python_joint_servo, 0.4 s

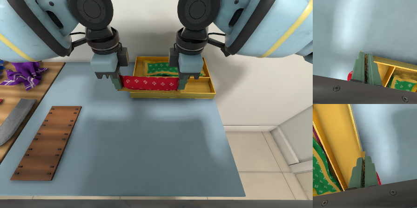R joints 132 24 -84 97 95 -97 -17, 527 -76 79, 0 0 -100, -100 0 0, 3. L joints 129 30 -80 100 93 -100 -19, 528 117 80, 0 0 -100, 100 0 0, 4. Torso joints 223. Base. Head 0 54. Camera 242 0 371, 58 0 -81, 0 -100 0
right.servo_j([2.302, 0.418, -1.459, 1.693, 1.650, -1.699, -0.289])
right.gripper.move(0.003)
left.servo_j([2.254, 0.523, -1.396, 1.750, 1.623, -1.748, -0.334])
left.gripper.move(0.004)
torso.move(0.223)
base.move(0.000, 0.000, 0.000)
head.move(0.002, 0.948)

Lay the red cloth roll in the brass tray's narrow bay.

right.servo_j([2.304, 0.508, -1.472, 1.687, 1.647, -1.694, -0.385])
right.gripper.move(0.000)
left.servo_j([2.253, 0.393, -1.401, 1.618, 1.600, -1.740, -0.338])
left.gripper.move(0.000)
torso.move(0.225)
